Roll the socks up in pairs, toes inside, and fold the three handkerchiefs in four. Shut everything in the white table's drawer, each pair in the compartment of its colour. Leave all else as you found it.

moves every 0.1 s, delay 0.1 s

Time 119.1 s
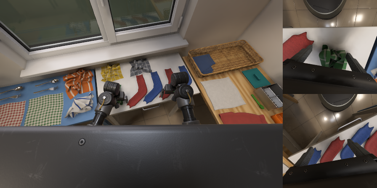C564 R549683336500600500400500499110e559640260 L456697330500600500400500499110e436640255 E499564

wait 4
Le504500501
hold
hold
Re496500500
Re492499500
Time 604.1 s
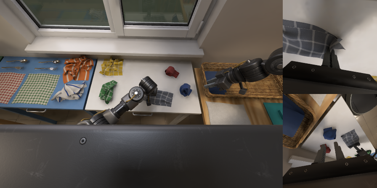C564 R591642336468591524440500420028e651556275 L509681339505597524402500519003e449634274 E500564

L507473498501498500500
L508473498502498500500
L508474498503498499500
L508474498503498499500
L508474498502498500500
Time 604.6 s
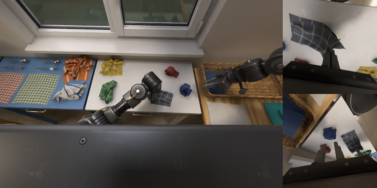C564 R591642336467591524440500420028e651556275 L513667338505596527401500516003e450633277 E500564

L508474498502498500500
L507474498503498500500
L506474498504497500500
L506473498504496500500
L505473498503496499500
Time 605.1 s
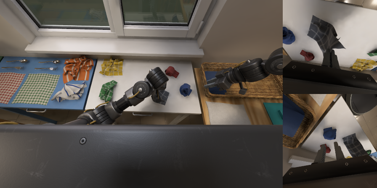C564 R591642336467591524440500420028e651556275 L517652337503594533401500511003e452630283 E500564

L505472499504496499500
L505473498504496500500
L504477499503496500500
L502483499502497500500
L501491499
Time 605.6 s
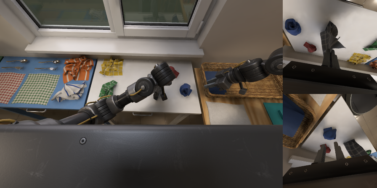C564 R591642336467591524440500420028e651556275 L520639337502592539400500504003e454625290 E500564

hold
hold
hold
hold
hold
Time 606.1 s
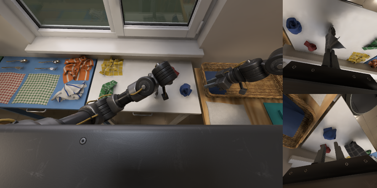C564 R591642336468591524440500420028e651556275 L520637336501592540400500503003e455624291 E500564

hold
hold
hold
hold
hold
